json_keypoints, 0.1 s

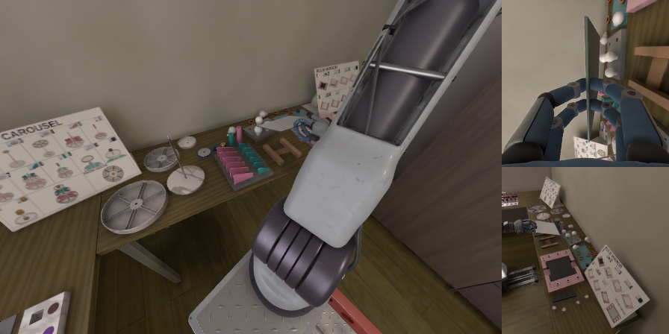R 573 -431 210, 95 -28 -17, -16 4 -99, 0, tips 18 -1 143, 18 12 143, -18 12 143, -18 -1 143. Base. Camera 296 132 571, 49 -50 -72, -71 -70 0
{"arm": {"points": [459.7, -396.9, 230.6, 574.7, -431.1, 220.3, 571.5, -430.2, 200.6], "thumb": [18.4, -0.8, 143.0], "index": [18.4, 12.3, 143.3], "middle": [-18.4, 12.4, 143.1], "ring": [-18.4, -0.6, 143.0]}, "base": [0.0, 0.0, 0.000]}

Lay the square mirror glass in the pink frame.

{"arm": {"points": [459.4, -397.0, 230.3, 574.5, -431.1, 221.1, 571.4, -430.3, 201.3], "thumb": [18.4, 26.0, 122.4], "index": [18.4, -28.7, 114.3], "middle": [-18.4, -28.1, 114.5], "ring": [-18.4, 37.9, 107.6]}, "base": [1.1, -1.4, -0.003]}
